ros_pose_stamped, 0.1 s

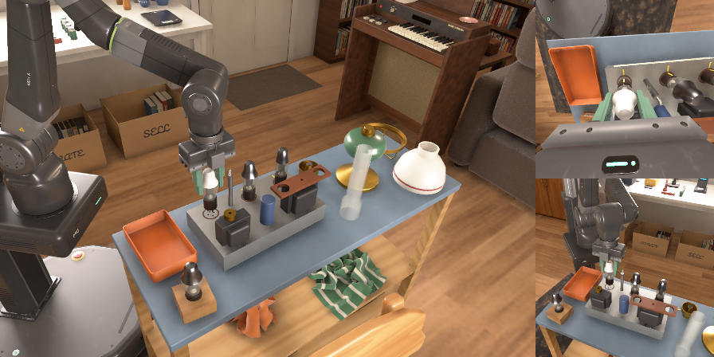R 540 -60 145, 0 0 -100, 71 70 0, 41. Camera 738 -740 747, -8 77 -64, 99 14 5
pose: {position: {x: 0.5397, y: -0.0603, z: 0.1451}, orientation: {x: -0.386, y: -0.922, z: 0.000, w: 0.001}}
gripper: {position: 0.0411}

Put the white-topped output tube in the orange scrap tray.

pose: {position: {x: 0.5333, y: -0.0674, z: 0.1636}, orientation: {x: -0.386, y: -0.922, z: 0.008, w: -0.016}}
gripper: {position: 0.0314}
